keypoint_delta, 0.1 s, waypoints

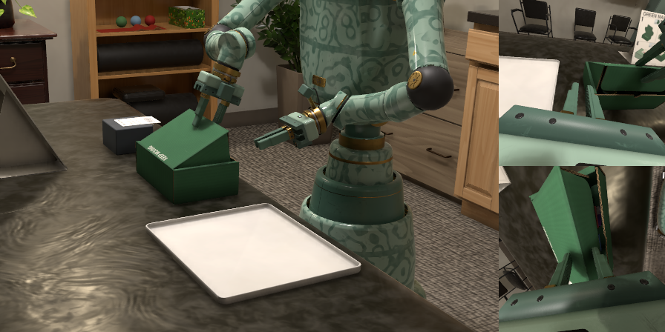R -97 477 1762, -35 92 -18, 81 40 43, 39. L 40 486 1646, -89 32 -32, -31 8 95, 14. Base. Camera 1294, 1 31 95, 100 -3 0

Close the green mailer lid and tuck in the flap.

R511519506496496497487496493 L494467463518543522507542529 B500500500
